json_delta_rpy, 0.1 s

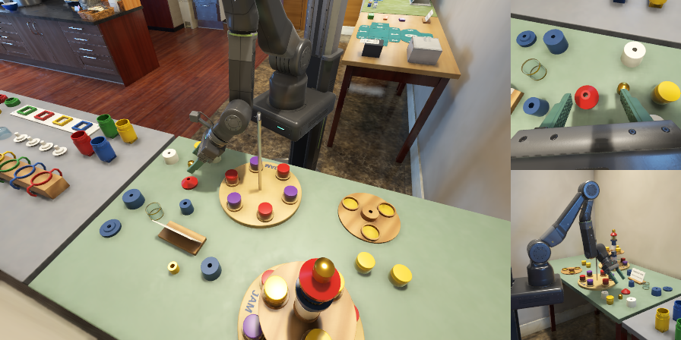R 513 -39 89, 43 -52 -73, -77 -64 0, 74. Base. Camera 800 498 626, -51 -48 -72, -66 75 -3

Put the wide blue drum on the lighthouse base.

{"arm": {"position": {"x": 24.6, "y": -9.4, "z": -0.4}}}
